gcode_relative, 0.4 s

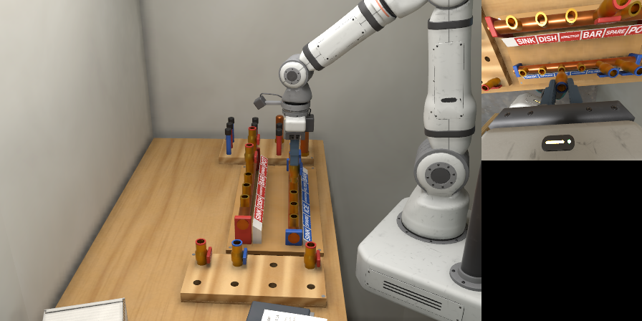R 391 99 169, 0 0 -100, 54 -84 0, 23. Base. Camera -246 1136 749, 55 -71 -43, -80 -61 -2

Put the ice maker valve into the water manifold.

G91 G1 X-0.3 Y-0.1 Z-22.2 A0.0 B0.0 C0.0 S14.9
